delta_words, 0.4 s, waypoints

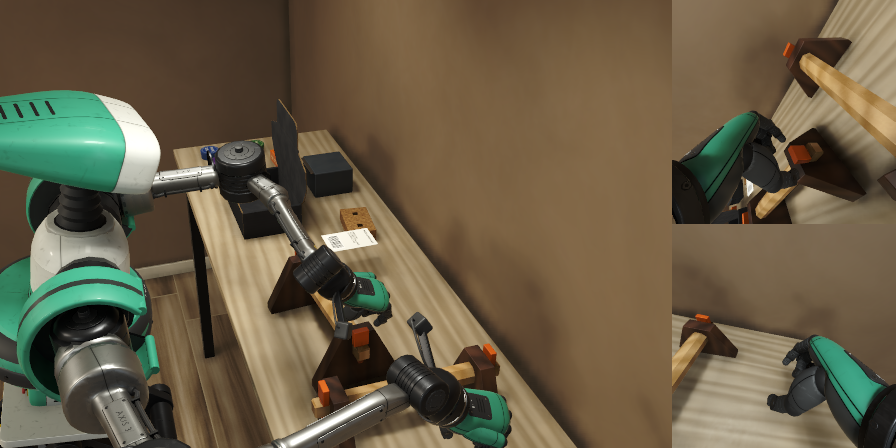R 199 834 819, -3 93 37, 100 0 7, 34, tips 16 13 125, 15 80 125, 6 44 75, -10 40 66, -21 39 60. L 49 873 1121, -14 90 40, -96 -2 -29, 30, tips 15 -16 124, 15 -78 126, 6 -43 74, -10 -41 65, -21 -39 59. Base. Camera 1022, 0 51 86, 100 0 0

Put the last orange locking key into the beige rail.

R right 0 open 1t500500500i500501500m500500500r500501500l500500500 L left 31 up 65 away 31 tipnear 4 tipright 1 close 1t500500500i500500500m501500500r500501500l500500499
